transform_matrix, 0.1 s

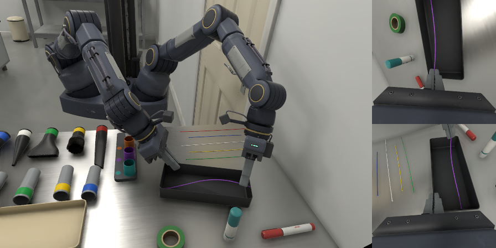R 549 276 35, 6 62 -78, 100 -10 0, 2. L 631 455 66, 39 -15 -91, -85 32 -42, 1. Camera 1072 266 528, -83 5 -56, 1 100 7
right matrix: 0.076 0.995 0.061 0.549 0.775 -0.097 0.625 0.276 0.628 0.000 -0.778 0.035; gripper: 0.002
left matrix: -0.349 -0.851 0.394 0.631 -0.937 0.315 -0.149 0.455 0.002 -0.421 -0.907 0.066; gripper: 0.001

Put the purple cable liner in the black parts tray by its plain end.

right matrix: 0.076 0.995 0.061 0.549 0.775 -0.098 0.624 0.276 0.627 0.000 -0.779 0.035; gripper: 0.000
left matrix: -0.429 -0.820 0.378 0.630 -0.903 0.388 -0.183 0.454 0.004 -0.420 -0.907 0.057; gripper: 0.004
